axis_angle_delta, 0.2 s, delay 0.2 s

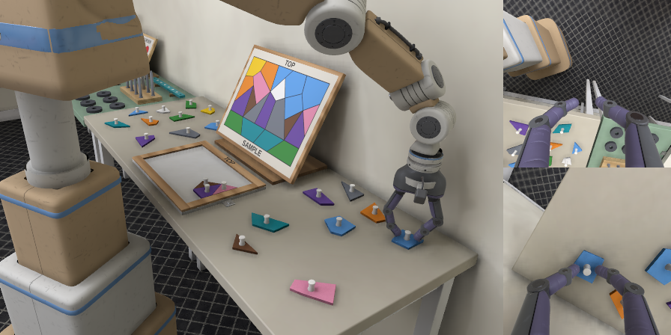R 238 -697 24, 0 0 -100, -9 100 0, 23, tips 0 -20 147, 0 20 147. L 270 409 172, 0 0 -100, 26 97 0, 25, tips 0 21 146, 0 -21 146. Base. Camera -551 -731 528, 80 39 -45, 45 -89 2

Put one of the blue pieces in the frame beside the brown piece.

right position: 0.1 -0.1 -0.1; rotation: -0.89 -0.39 0.24 0.1; gripper: 1.2; thumb: 0.0 0.6 0.0; index: 0.0 -0.6 0.0
left position: 0.0 0.0 0.0; index: 0.0 0.0 0.0
base: 0.0 0.0 0.0
